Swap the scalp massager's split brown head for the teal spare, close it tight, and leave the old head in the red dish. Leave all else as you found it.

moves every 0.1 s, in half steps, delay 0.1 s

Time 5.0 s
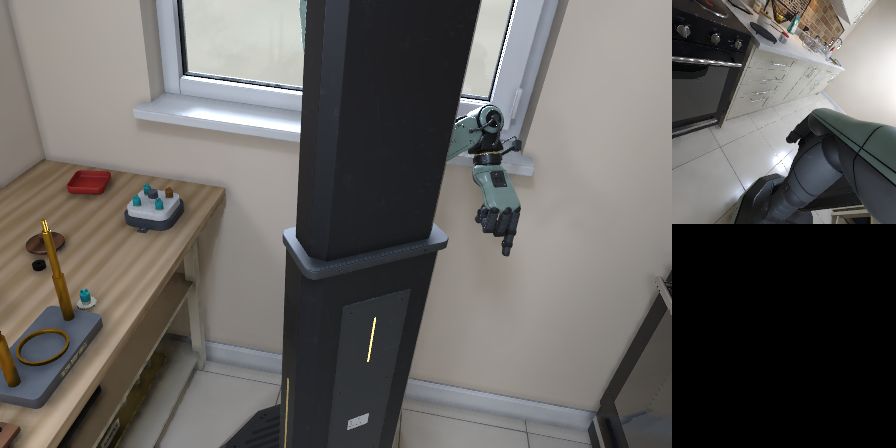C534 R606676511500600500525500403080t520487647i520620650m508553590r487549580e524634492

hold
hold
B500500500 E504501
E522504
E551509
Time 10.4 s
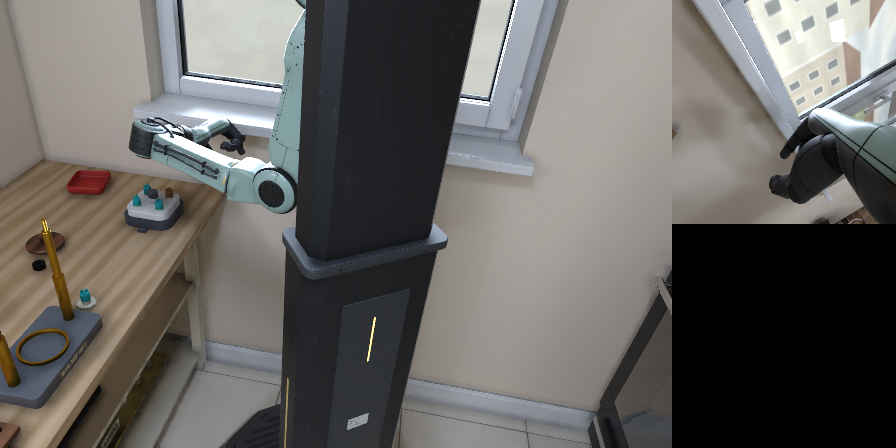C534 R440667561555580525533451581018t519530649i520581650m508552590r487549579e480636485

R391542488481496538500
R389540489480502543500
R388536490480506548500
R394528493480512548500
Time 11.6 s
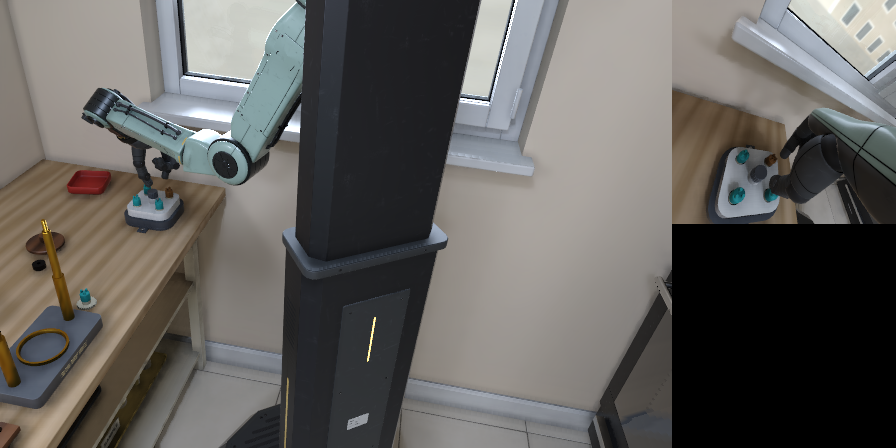C534 R396680556500600500558500581018t519530649i520581650m508552590r487549579e460628494

R498504501500506500500
R497506502500514500500
R492510503500524500500
R489514502500534500500
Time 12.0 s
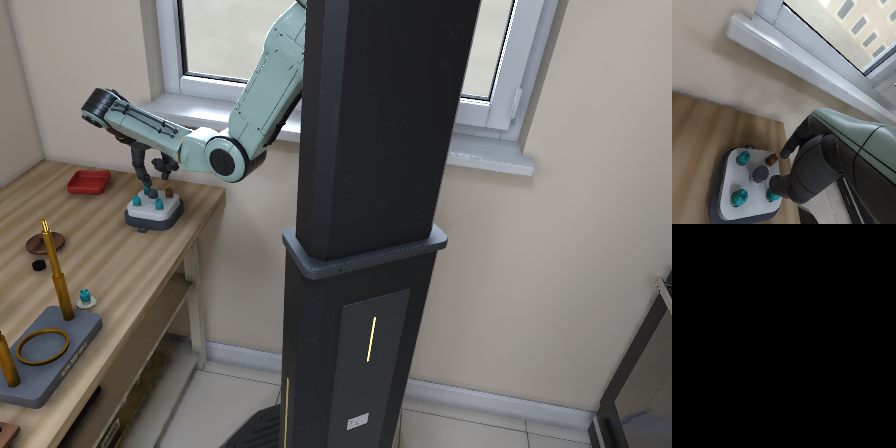C534 R395681557500600500567500574018t519530649i520581650m508552590r487549579e456626496

R488518503500544500500
R486520504498552501500
R489520505498552501500
R495520503499550498500
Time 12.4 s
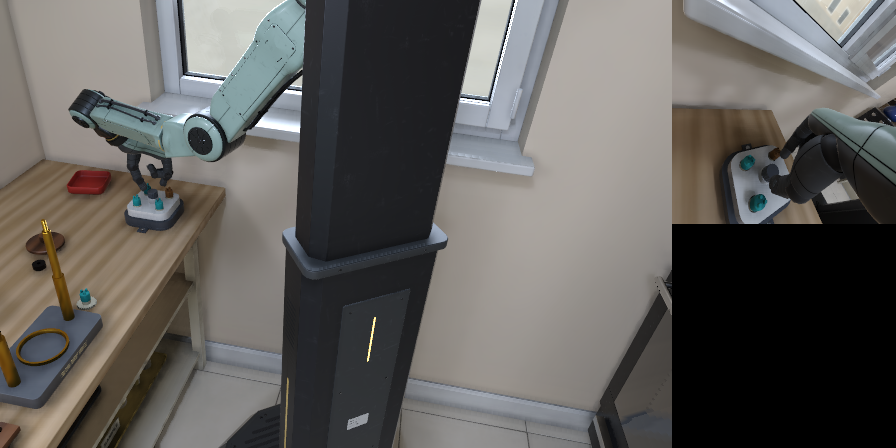C534 R392685557500600500587500549018t519530649i520581650m508552590r487549579e447619501

R498520501500546500500
R498518501500540500500
R500514500498530501500
R498508501498518501500
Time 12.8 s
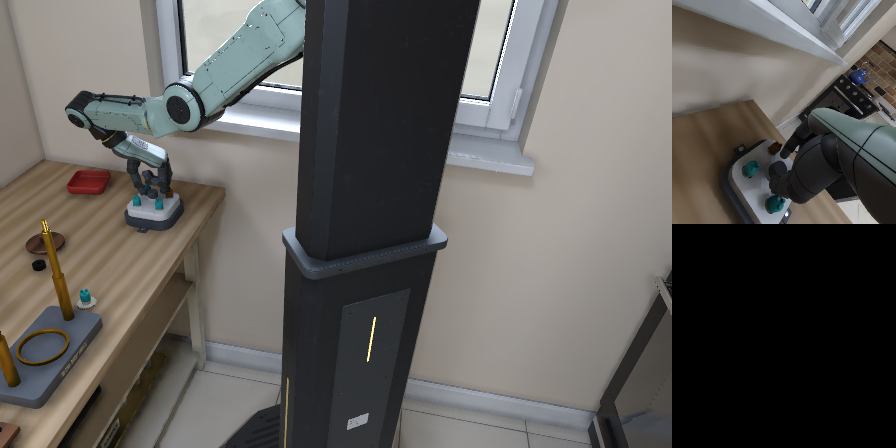C534 R392690558500600500599500516018t519530649i520581650m508552590r487549579e434606510

R500504500500508500500
R500500500
hold
hold
Rt500503500i500497500
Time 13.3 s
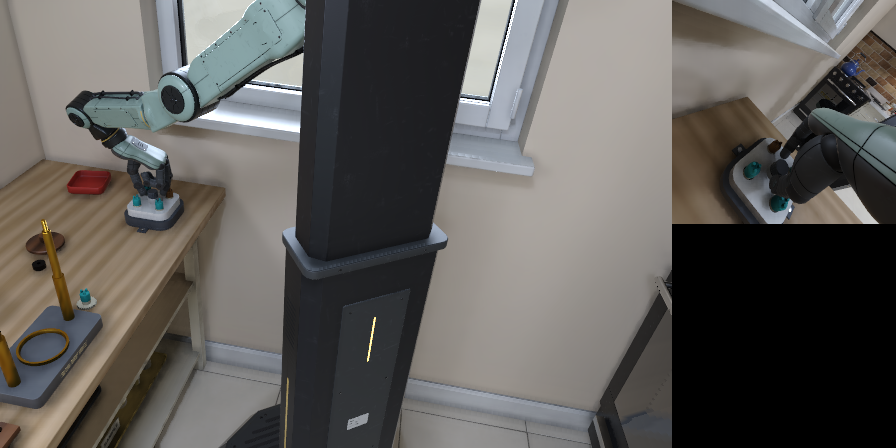C534 R392691558500600501599500512018t519530649i520581650m508552590r487549579e433604512

R502498499t500505500i500495500
R502498499500498500500t500505500i500495500
Rt500500499i500494500
Rt500499500i501494500
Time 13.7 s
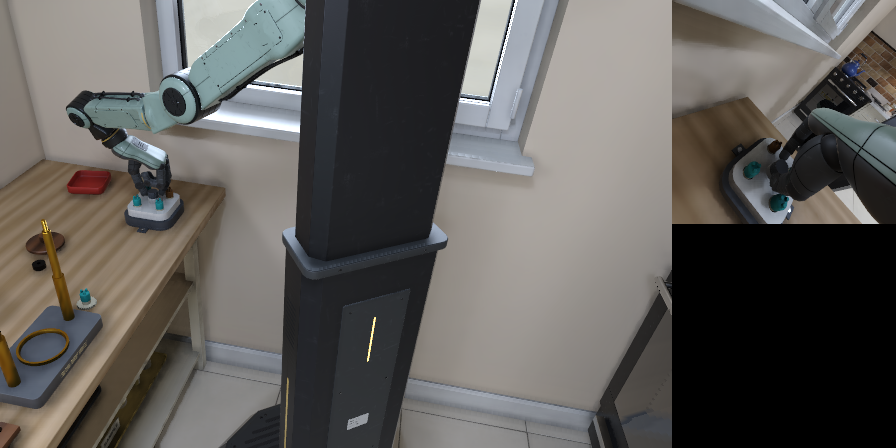C534 R392691558500600501599500513012t519533649i521577650m508552590r487549579e433605511

Rt500501500i500499500
R500500500498498501500t501511498i502491497m500500498r500500499
Rt502521495i503483494m500499496r500500496
R500500500500496500500t502526492i504476491
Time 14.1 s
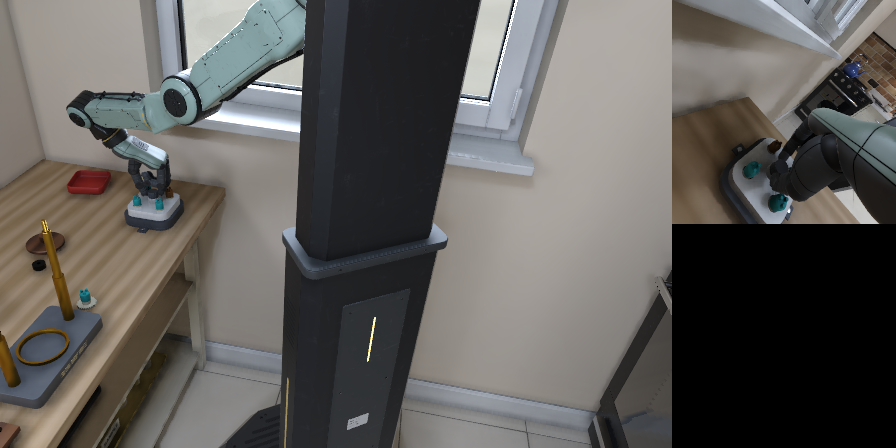C534 R392691558500600500599500514010t520534649i521574650m508552588r487549579e434605511

R500500500502492499500m500500496r500500496
R500500500500486500500t502527491i504475490m500500496r500500497
R500498500500480500500i504474490m500500496r500500497
R500498500500470500500i505474490m500500496r500501497
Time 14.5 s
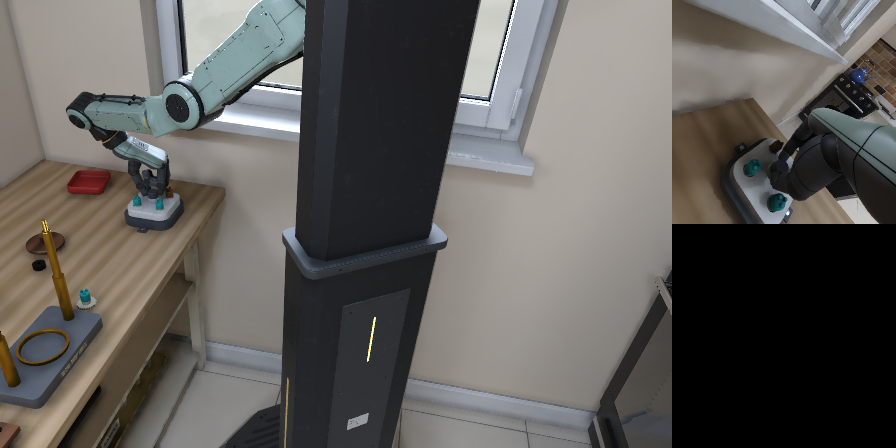C534 R392691558500600500597500524008t520535649i521573650m508552582r487549573e436608509

R502500499500460500500t503528490i505473489m500500496r500501497
R502500499500446500500m500500496r500501497
R502500499501436502500m500501497r499501497
R502500499501428502500m500501498
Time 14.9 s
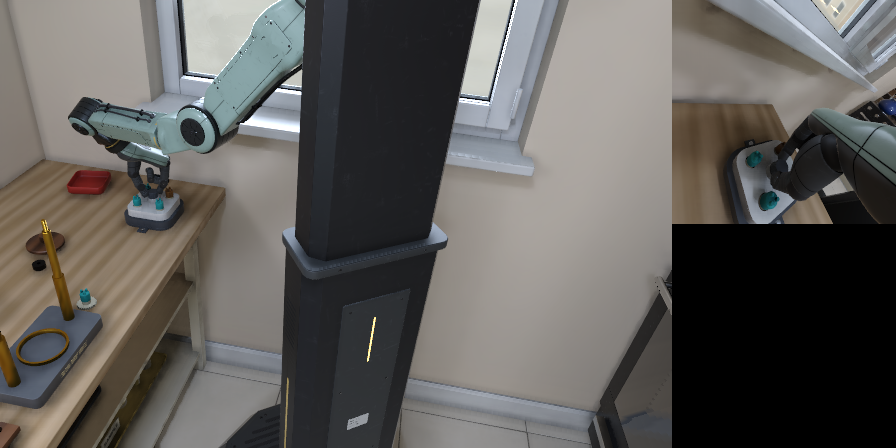C534 R392691558500600499584500555008t520535649i522573650m508552578r487550569e443616503

R502500499503420501500
R502500499503418501500m500501499r500501499
R502500499500420500500
R504500500500422500500
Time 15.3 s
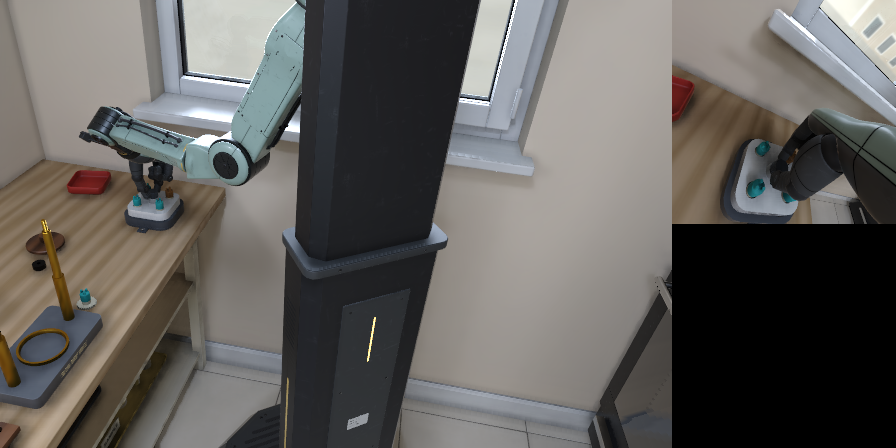C534 R391691558501600499531500595009t520536649i522573650m508554576r486551567e464630492

R504500500501424502500
R503500498501430502500
R503502498499434503500
R503502501499436503500
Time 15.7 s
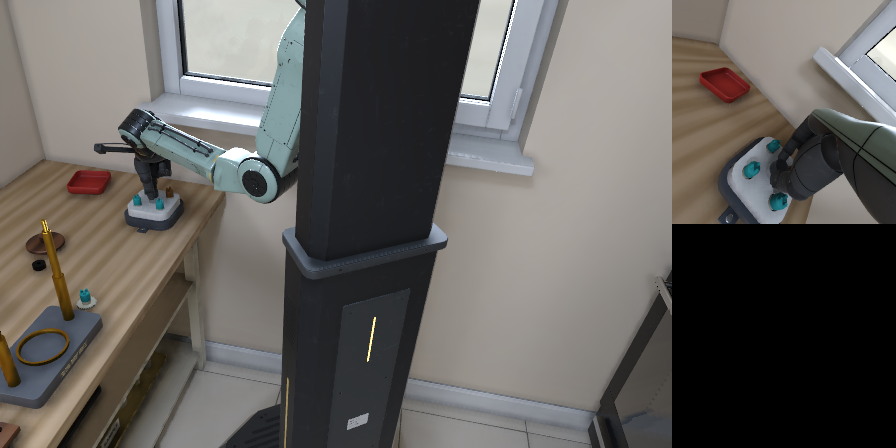C534 R392690558501600500483500599009t521536648i522574650m508554576r486551567e475634489

R503502501499442503500
R504500500501444502500
R504500500500446500500
R503502501498446501500
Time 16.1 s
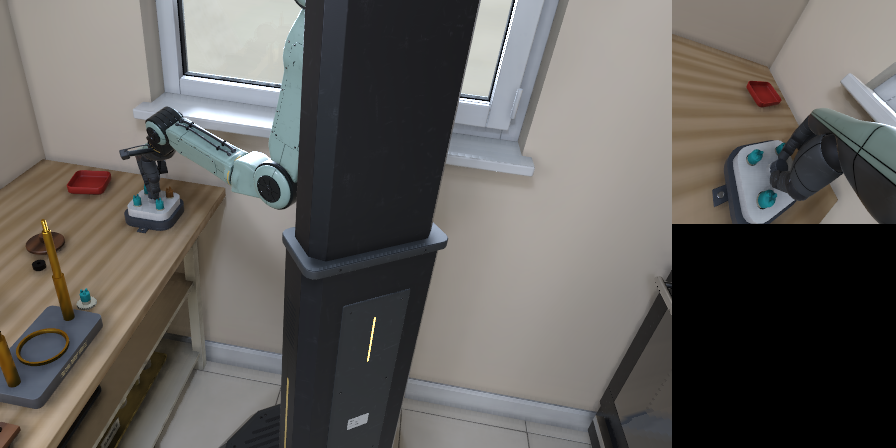C534 R392690558501600501442499581009t521536648i522574650m508554576r486551567e484636487

R503502501498446501500
R504500500498448501500
R504500502498448501500
R504502502498446501500
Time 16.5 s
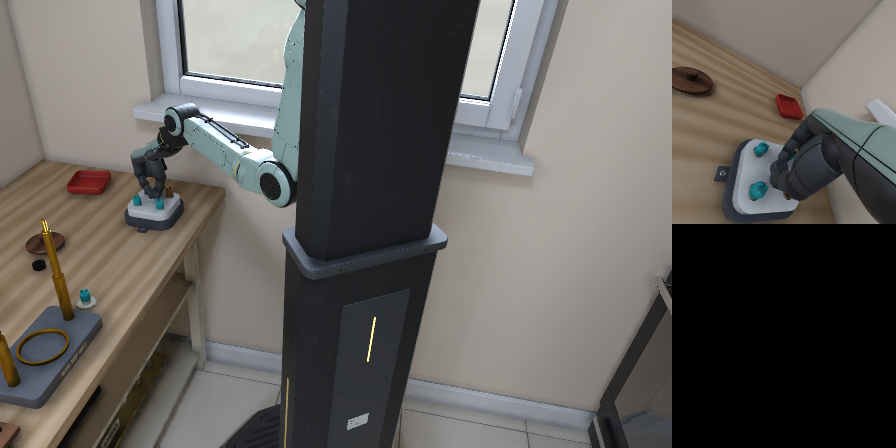C534 R391690557500600501414500551009t521536648i522574650m508554576r486551567e485636489

R504502502497444499500
R504502502497442499500
R504500502497442499500
R504500502499436498500
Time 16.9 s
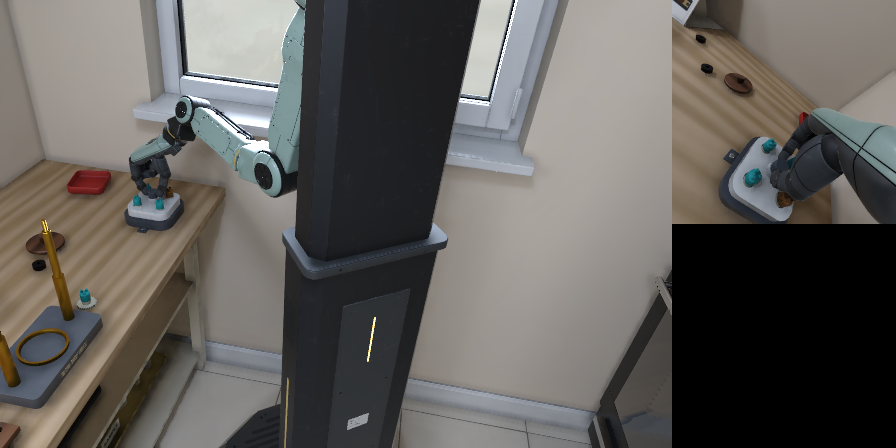C534 R391691557500600501401500510008t521537648i522575650m508554576r486551567e482634495

R504500502499430498500
R504500502497428499500
R502500503497424499500
R502500503497418499500
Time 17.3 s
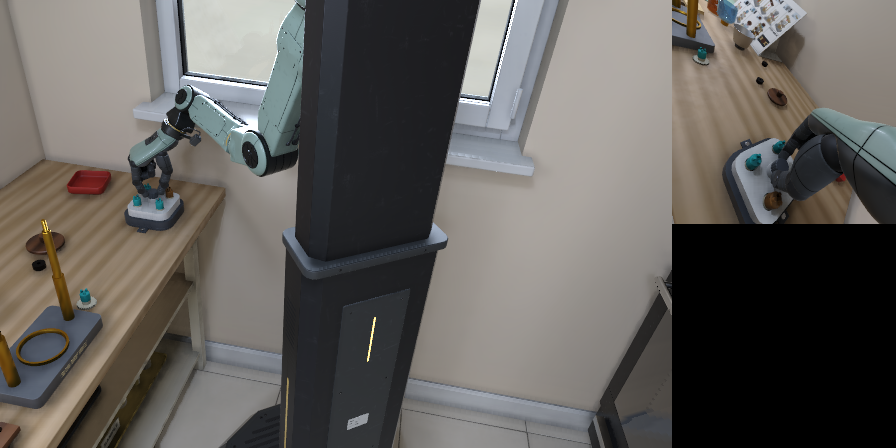C534 R392691557500600501409500458008t520537648i521575650m508554576r486551567e474630507

R502500503499418498500
R502500503499426498500
R502498503498432497500
R502498503498440497500
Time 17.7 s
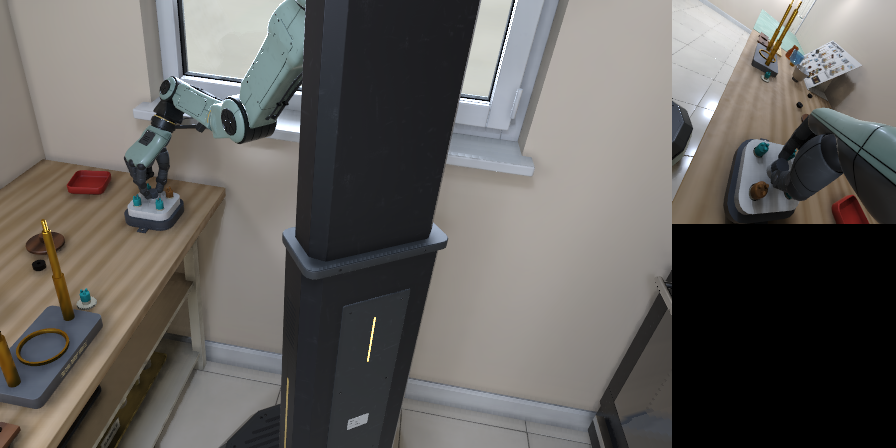C534 R392691557499600501455500411008t519537648i521575650m508554576r486551567e457615524

R502498503499464498500
hold
hold
Rt503524492i504473490
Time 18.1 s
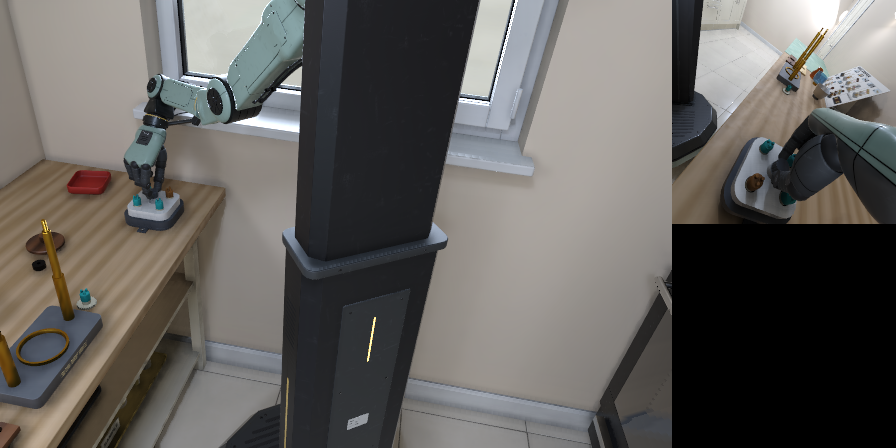C534 R392691557500600500470500405008t519537648i521575650m508554576r486551567e453610527

R501498502499500498500t502512497i502487496
Rt501500500i501500500
R499498503500512500500t501500500i501500500
R501496502500528500500t500499500i500500499
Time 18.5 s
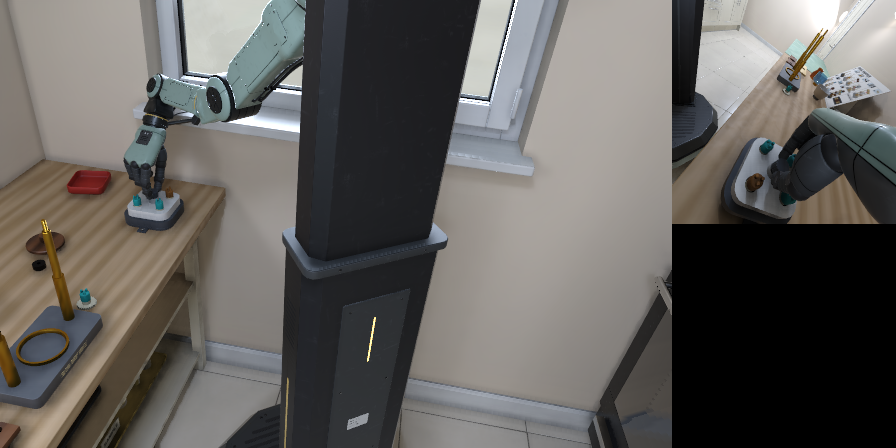C534 R392691557500600500469500405010t519536648i521577651m508554576r486551567e452610528

R503496501500548500500
R501496502500564500500t500498500i499500500
R500498500501574502500t500496500i499502500
R500500500501580502500t500497500
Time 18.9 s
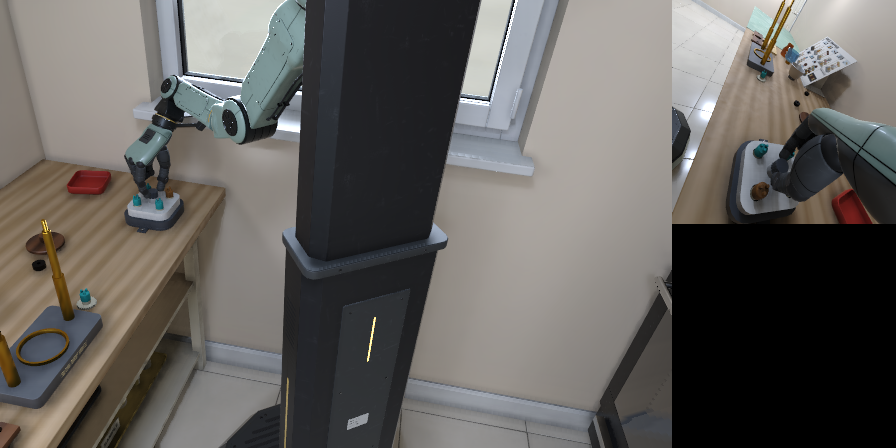C534 R392690558500600500428500430014t519533648i521580651m508554576r486551567e465622518

R500502500500582500500
R500502500500578500500
R501502497501574502500
R499502498501570502500
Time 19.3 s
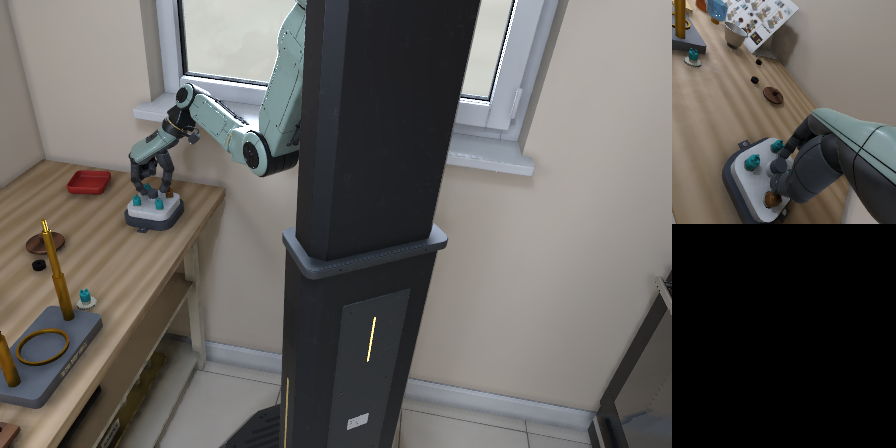C534 R392690558501600499401501483016t519532648i520581650m508554576r486551567e477631503

R500502500501564502500
R500502500503560501500m500500501r500500501
R500502500502558499500m500499506r500498506
R499502498502556499500m500498508r500497507
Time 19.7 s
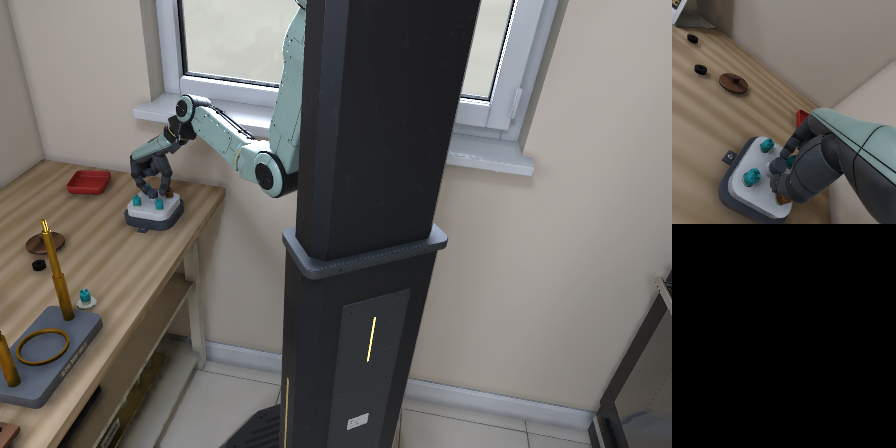C534 R392690558500600499403500526016t519532648i520581650m508554577r486551568e482635495

R499502498502554499500m500500506r500498508
R499502498503552501500m500501505r500499506
R500500500503552501500m500501504
R502502499500552500500r500500502
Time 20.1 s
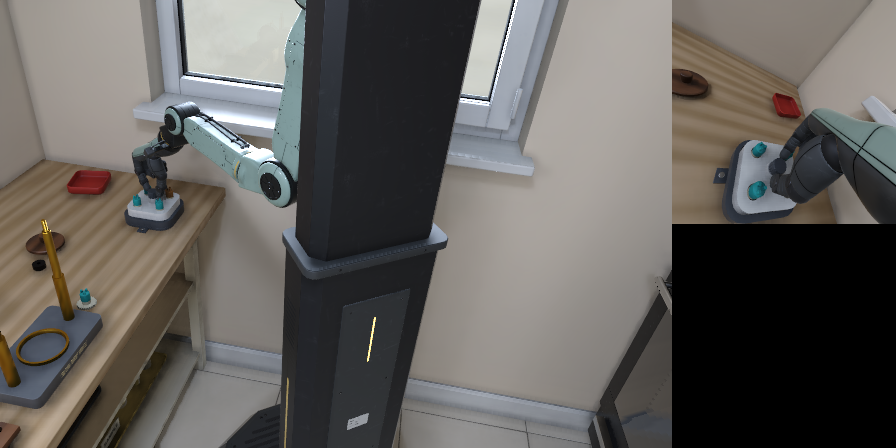C534 R392690558500600500422500563016t519532648i520581650m508553585r486548578e485636489

R500502500500552500500m500500502
R499502498501554497500m500500502r500500501
R499500498501556497500
R500502500502558499500m499500502
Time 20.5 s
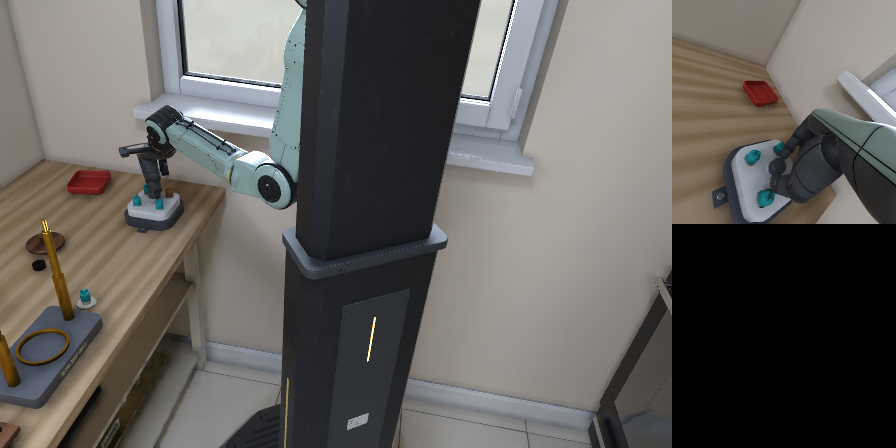C534 R392690558500600500454500589016t519532648i520581650m508553588r486548579e484636487

R498500501500560500500
R499500498499564498500
R497500499499570498500
R497502499499574498500
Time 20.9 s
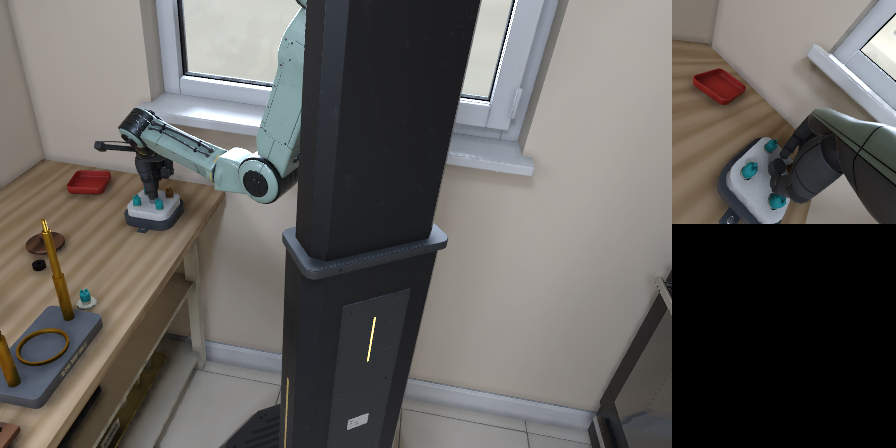C534 R392690558499600500508500600016t519532648i520581650m508553590r486548579e472633490

R500502500499578498500
R500500500498582497500
R500500500498582497500
R500500500498578497500
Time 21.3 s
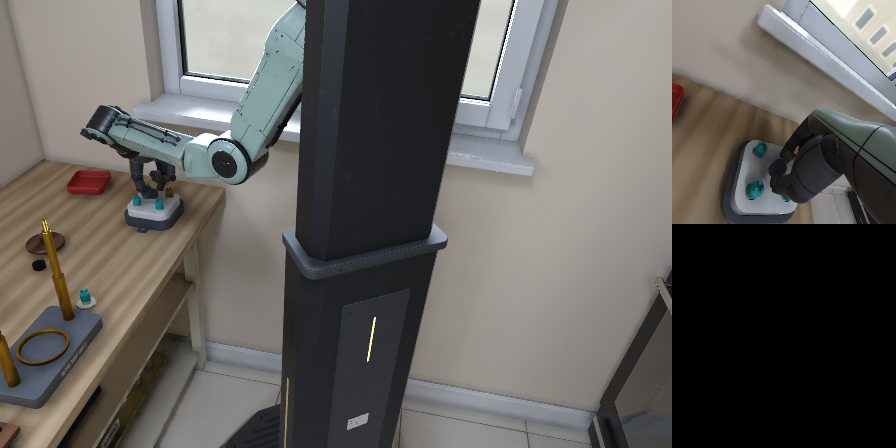C534 R392690558499600501564500577016t519532648i520581650m508553590r486548579e455625496

R500500500498574497500
R500500500499568498500
R500500500497558499500
R500500500497554499500
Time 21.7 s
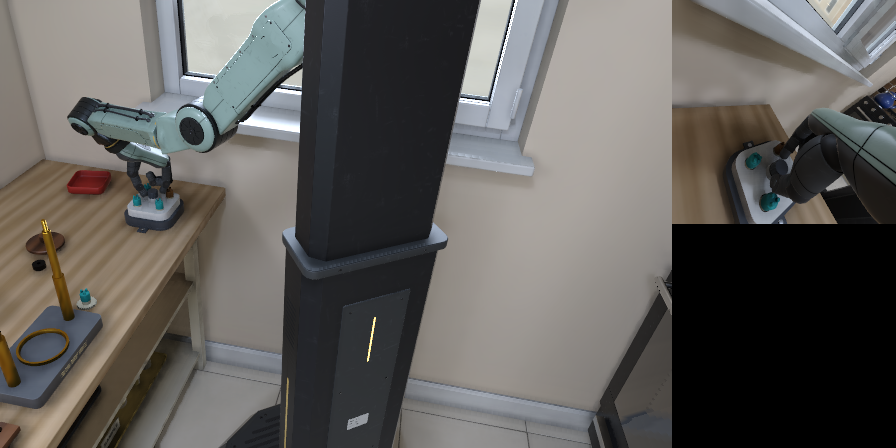C534 R392691558500600502592500540016t519532648i520581650m508553590r486548579e443616503

R500500500497550499500
R500498500497530499500
hold
R502498499
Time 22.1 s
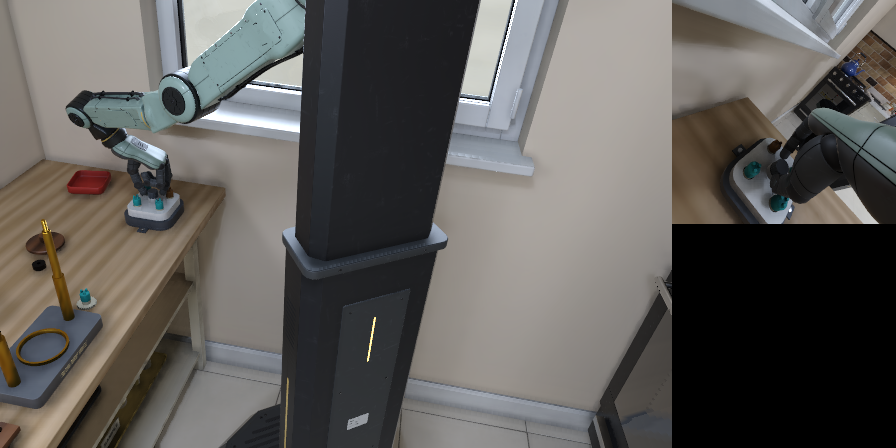C534 R392691558500600501599500512016t519532648i520581650m508553590r486548579e433604511

hold
Ri500497500
Rt501504501i501494500
R500500500500498500500i501494500
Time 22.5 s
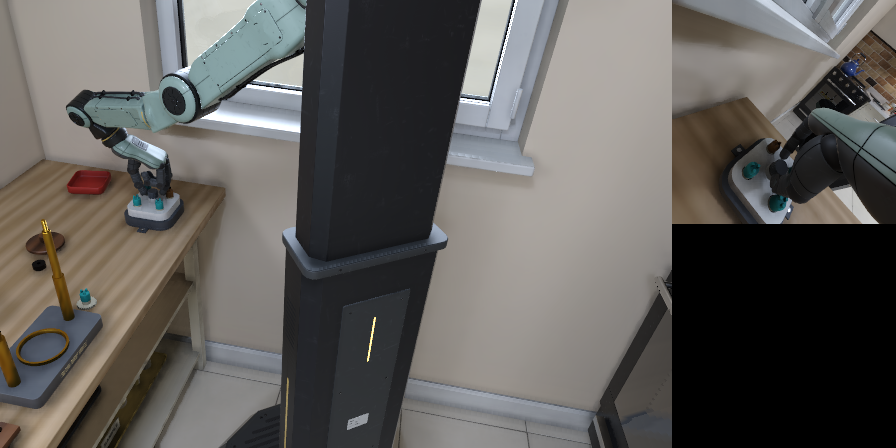C534 R392690558500600500599500512015t519532648i521579650m507553590r486548579e433604511

R502500499500496500500t501500500i500494500
R502500499500494500500t501503499i500498499
R502500499500490500500t501510497i501492497m500500498r500500499
R500500500500484500500t501517496i502487496m501499496r500500496
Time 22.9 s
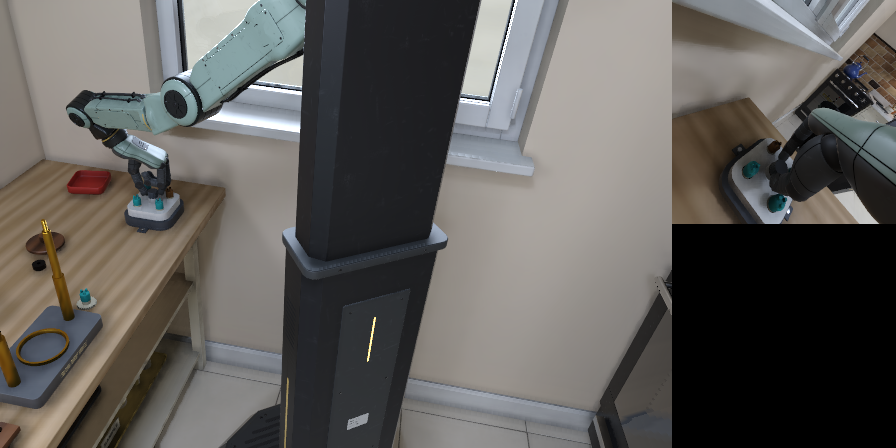C534 R392690558500600500599500516012t520533649i521575650m507553590r486548579e434605511

R500500500500474500500t501520494i503483494
R500500500500462500500m500500496r500500496
R502500499500448500500t501519495m500500496r500500497
R502500499500434500500t501518495m500500496r500501497
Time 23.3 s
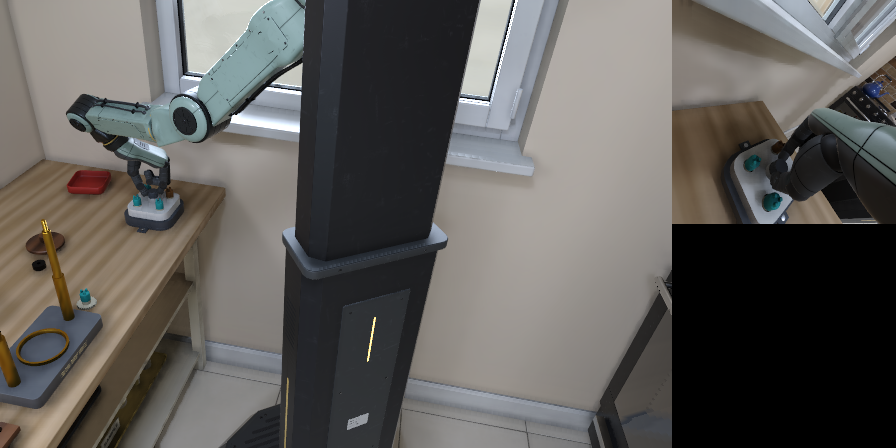C534 R392690558500600499589500545009t520535648i522574650m508553584r486548574e442615504

R502500499501426502500m500500496r500501497
R502500499501422502500
R502500499503420501500m500500496r500501497
R502502499503420501500
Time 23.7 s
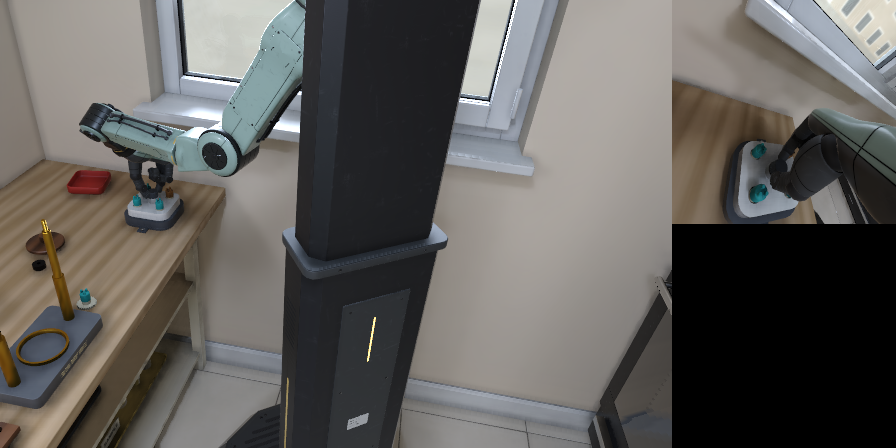C534 R392690558500600500549500587009t520535649i522574650m508553579r486550571e459627494

R502500499501420502500m500501497r500501497
R502500499501424502500
R503502498501430502500
R502500499501432502500
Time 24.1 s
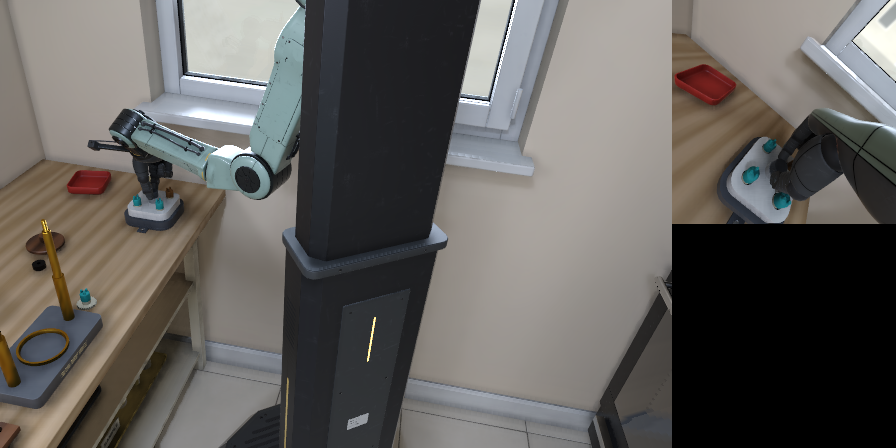C534 R392690558501600500493500600009t520536648i522575650m508554577r486551568e475634489

R502500499498436501500
R504500500498442501500
R504502500499444503500
R502502499499444503500
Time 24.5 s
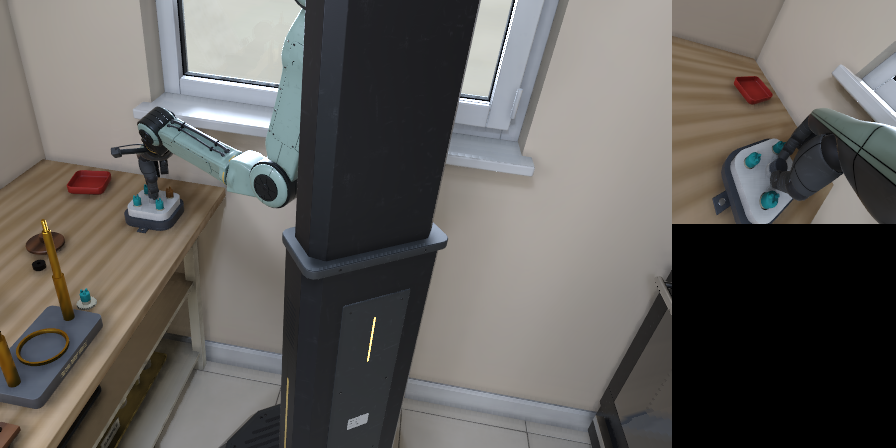C534 R392690558501600500449500586009t521536648i522575650m508554577r486551568e483636487

R502500499498446501500
R503500501498448501500
R503502501498446501500
R502502499498446501500
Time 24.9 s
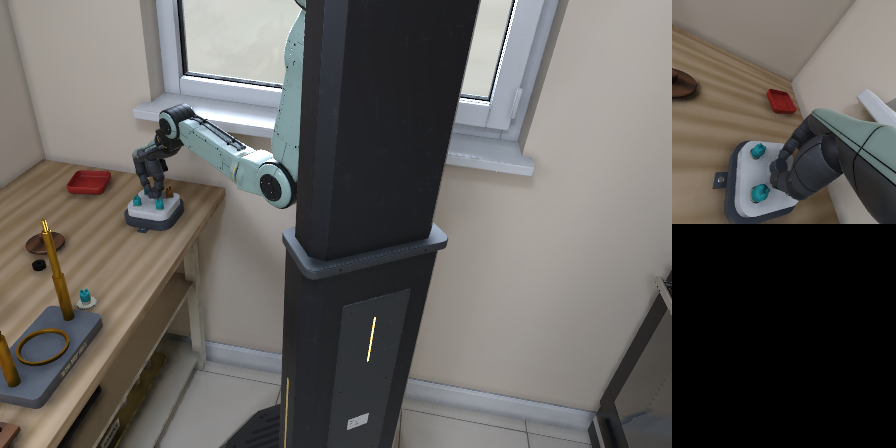C534 R392690558500600501418500558009t520537648i522575650m508554577r486551568e485636489

R504500500498446501500
R504500500498446501500
R503502501498444501500t499515496i502481494m500500499r500501500
R503502501497442499500
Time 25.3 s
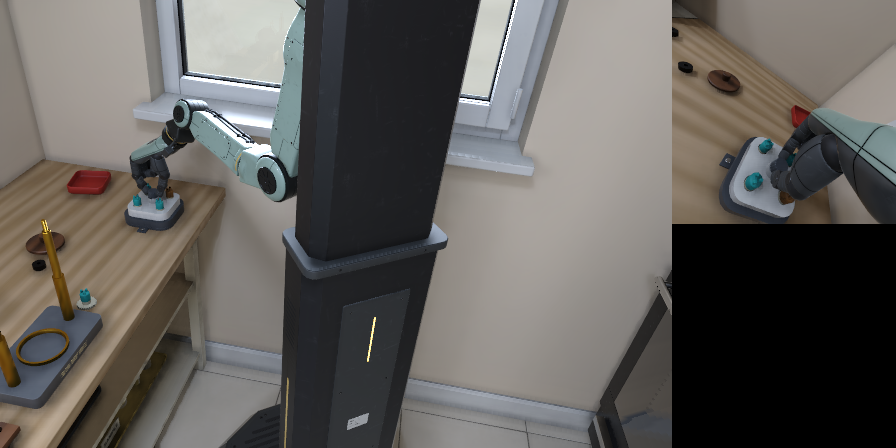C534 R392690557500600501402499519009t520537648i521576650m508554576r486551568e483635494

R503500501497440499500
R503500501497434499500
R502502503499428498500
R502502503499424498500
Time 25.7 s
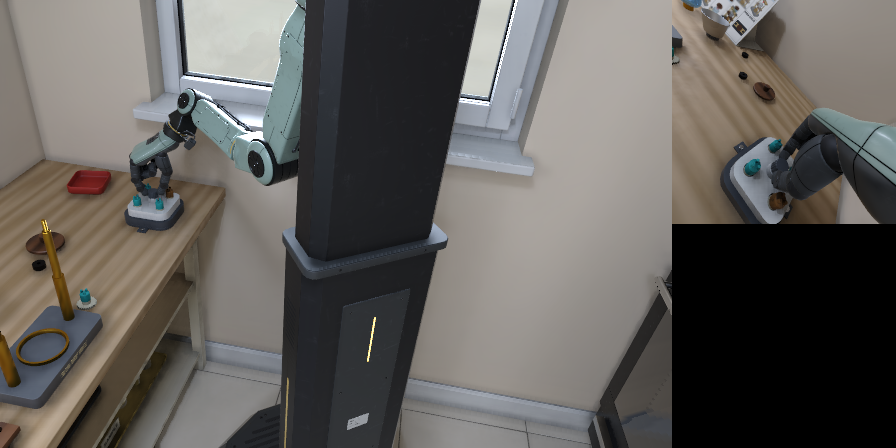C534 R392690557500600501403500476009t519537648i521576650m508554576r486552568e478632502

R501500502496420498500
R501500502496418498500
R501500502499420498500
R501500502499428498500
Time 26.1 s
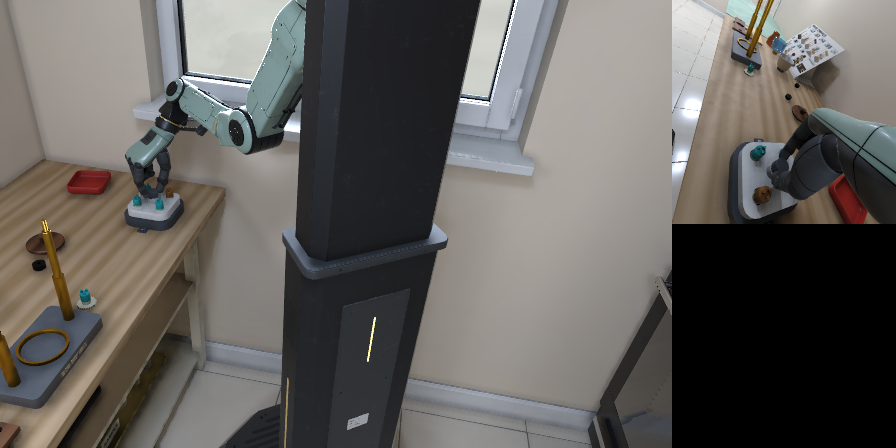C534 R392691557499600501440500420009t518537648i521576650m508554576r486552568e462620520

R501500502499434498500
R503500501499456498500
R501500502498484497500t502515496i504480494
hold
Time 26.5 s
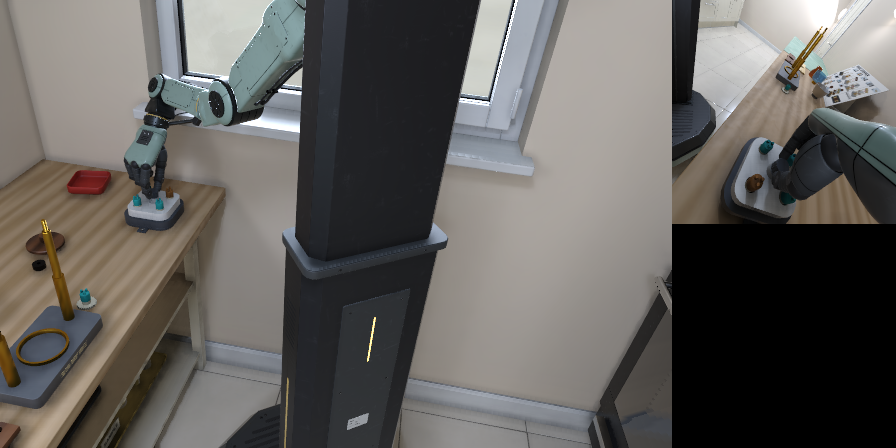C534 R392690557500600500470500405009t518537648i521576650m508554576r486552568e453610527

R503500501
hold
R500500500500500500500
hold
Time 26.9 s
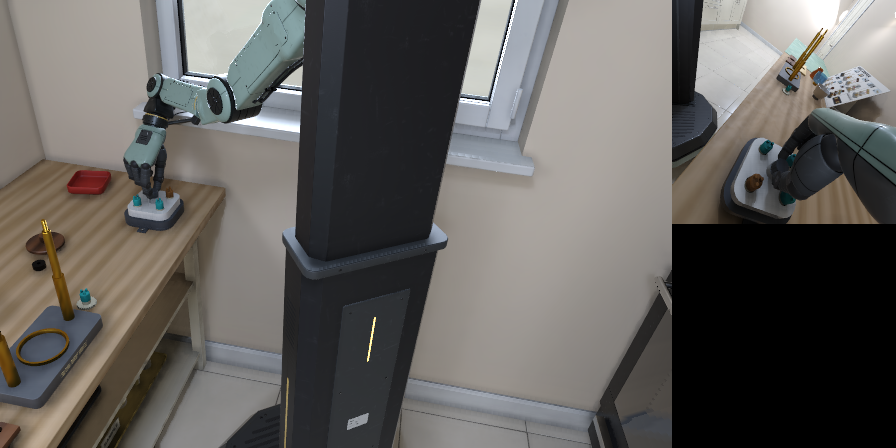C534 R392690557500600500470500405009t518536648i523575650m508554576r486552568e453610528

hold
Rt503516495i501481494
R500500500
hold
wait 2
